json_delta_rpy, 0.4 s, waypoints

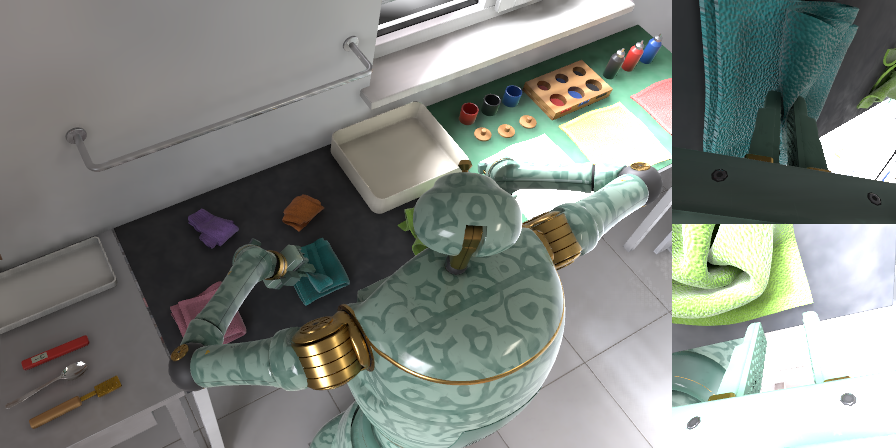R 309 -386 63, 0 0 -100, -1 -100 0, 32. L 407 83 39, 0 -70 -72, -1 -72 70, 8. Base. Camera -288 493 1451, 46 -32 -83, -49 -87 6

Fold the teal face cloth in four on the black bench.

{"right": {"position": {"x": 0.0, "y": -0.1, "z": 0.1}}, "left": {"position": {"x": 0.6, "y": 2.1, "z": -2.6}, "rotation": {"roll": -1.0, "pitch": -0.2, "yaw": 0.1}}, "base": {"forward": 0.0, "left": -0.2, "turn_left": 0.0}}
